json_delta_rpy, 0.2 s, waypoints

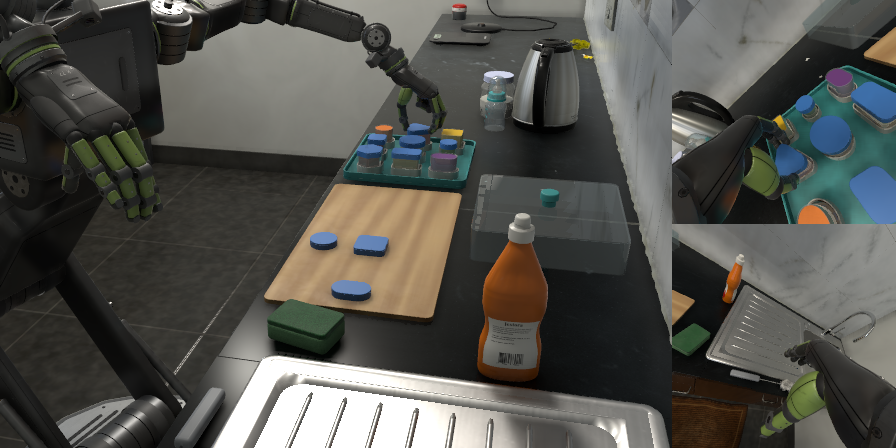R 451 -329 291, 0 0 -100, 100 0 0, 96, tips 15 -12 123, 21 106 124, 4 106 125, -13 107 122, -28 104 102. L 366 676 60, 1 1 -100, -97 -23 -1, 45, tips 15 -18 124, 24 -76 125, 5 -79 125, -10 -43 56, -22 -42 51. Base. Camera 1033 -844 602, -46 78 -43, 87 50 -1

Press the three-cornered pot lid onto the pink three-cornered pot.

{"right": {"position": {"x": -1.0, "y": -1.7, "z": -0.1}, "rotation": {"roll": 0.1, "pitch": 0.0, "yaw": 0.0}, "thumb": {"thumb_x": -0.1, "thumb_y": 0.0, "thumb_z": 0.0}}, "left": {"position": {"x": -0.6, "y": -1.3, "z": -13.2}, "grip": 0.31, "thumb": {"thumb_x": 1.7, "thumb_y": -30.8, "thumb_z": -8.9}, "index": {"index_x": -2.0, "index_y": 14.7, "index_z": -3.0}, "middle": {"middle_x": 0.3, "middle_y": 17.1, "middle_z": -5.4}, "ring": {"ring_x": -0.3, "ring_y": 0.6, "ring_z": 0.3}, "little": {"little_x": 0.4, "little_y": 0.0, "little_z": 0.0}}, "base": {"forward": -0.1, "left": -0.1, "turn_left": 0.0}}
